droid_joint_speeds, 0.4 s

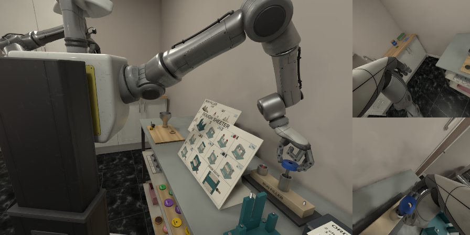R joints 49 134 -109 99 -99 54 -59, 65 -783 168, 0 0 -100, -71 -70 0, 45, tips 13 19 134, 26 80 136, 7 81 135, -11 47 60. L joints 89 74 -46 120 84 -97 65, 591 248 522, 0 0 -100, -100 0 0, 104, tips 9 10 133, 25 -112 135, 7 -113 135, -11 -113 131. Torso joints 767. Base. Camera -494 -376 491, 96 6 -29, 7 -100 4

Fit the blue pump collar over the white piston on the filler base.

[0.00, -0.04, -0.03, -0.02, -0.01, -0.03, 0.03, 0.71, 0.000, 0.000, 0.000, 0.000, 0.000, 0.000, 0.000, 0.000, 0.000, 0.000, 0.000, 0.000, 0.00, 0.00, 0.00, 0.00, 0.00, 0.00, 0.00, 0.00, 0.000, 0.000, 0.000, 0.000, 0.000, 0.000, 0.000, 0.000, 0.000, 0.000, 0.000, 0.000, 0.000, 0.000, 0.000, 0.000]
